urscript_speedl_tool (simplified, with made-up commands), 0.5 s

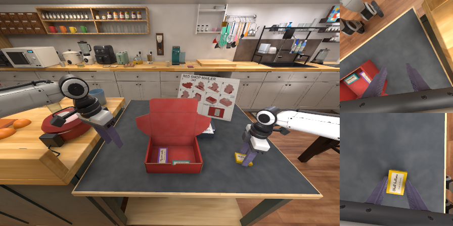R 365 503 337, 0 100 -1, -28 -1 -96, 51. L -240 377 329, 14 99 7, -90 9 43, 59. Base. Head 0 34. Camera 518, 0 57 83, 100 0 0

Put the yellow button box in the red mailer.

right: speedl(in_tool([-0.033, 0.024, -0.115, 0.00, -0.01, 0.16]), a=5)
right: rq_move(175)
left: speedl(in_tool([0.000, 0.000, 0.000, 0.00, 0.00, 0.00]), a=5)
left: rq_move(138)
set_base([0.000, 0.000, 0.000])
set_head([0.00, 0.00])
